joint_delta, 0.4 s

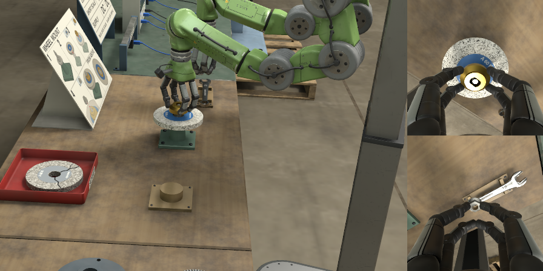R joints -5 -20 84 41 131 133 -123, 494 -164 121, 0 0 -100, -20 -98 0, 14, tips 19 -15 146, 18 16 146, -18 7 142, -18 -4 143. L joints -8 -20 74 56 124 142 -80, 477 144 120, 0 0 -100, 85 -52 0, 40, tips 19 28 146, 18 -28 146, -18 -28 146, -18 28 146. Torso joints 822. Base. Camera -59 1766 895, 24 -86 -45, -95 -30 6

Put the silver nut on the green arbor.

R500500500500500500500486t500514494i499475487m500488494r500512494 L500504479509513482514485t500485495i500522493m500523492r500477493 B500500500
